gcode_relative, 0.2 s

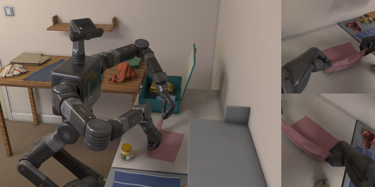R 415 -109 59, -35 18 -92, 94 4 -34, 0, tips 14 45 124, 23 50 126, 4 49 125, -13 47 122, -28 49 110. L 444 105 103, -29 -53 -79, -96 18 23, 0, tips 10 -50 123, 22 -50 126, 3 -55 129, -12 -47 122, -27 -49 109. Base. Camera 644 -1337 951, -20 88 -44, 98 22 0

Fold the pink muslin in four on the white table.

T1 G91 G1 X10.7 Y-0.6 Z-1.4 A-0.8 B3.0 C-0.9 S0.3
T2 G91 G1 X17.0 Y-1.8 Z-5.5 A0.3 B1.2 C-2.3 S0.0
